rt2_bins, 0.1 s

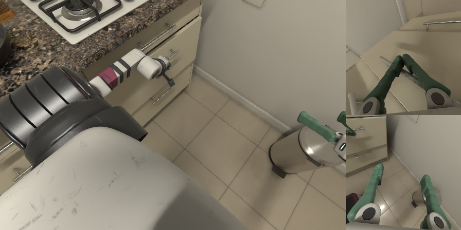R 491 -119 413, 62 58 -52, 68 -73 0, 90. L 493 444 189, 69 27 -67, -71 7 -70, 0. Camera 98 42 795, 33 30 -90, 68 -74 0

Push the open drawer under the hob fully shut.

0 128 128 128 128 128 128 26 128 130 128 128 128 128 255
